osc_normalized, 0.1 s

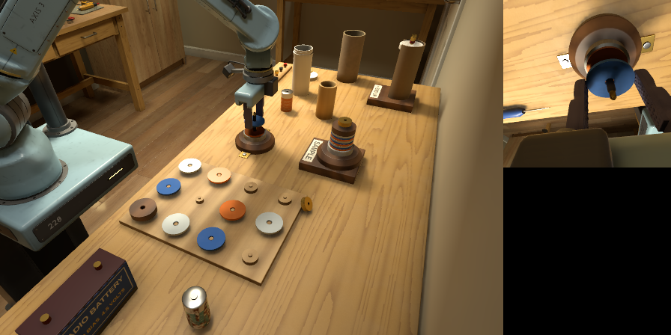R 484 355 74, 0 1 -100, -1 -100 -1, 49. Camera 785 -280 473, -35 69 -63, 90 44 -2

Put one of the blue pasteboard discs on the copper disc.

[0.000, 0.000, -0.039, 0.000, 0.000, 0.000, -0.14]
